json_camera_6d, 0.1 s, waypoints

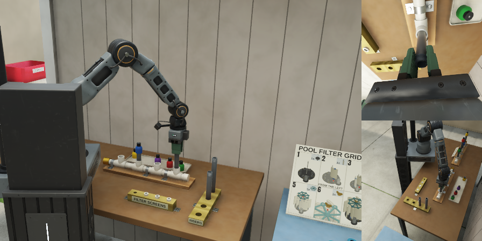R -15 130 1558, -2 95 32, 28 -30 91, 20. Base. Camera 774, 3 -95 -31
{"arm": {"position": [-0.015, 0.130, 1.558], "rotation": [-0.959, -0.111, 0.261, 0.283, -0.296, 0.912], "gripper": 0.020}, "base": [0.000, 0.000, 0.000]}

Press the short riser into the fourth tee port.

{"arm": {"position": [-0.016, 0.150, 1.564], "rotation": [-0.958, -0.113, 0.264, 0.287, -0.298, 0.911], "gripper": 0.000}, "base": [0.000, 0.000, 0.000]}
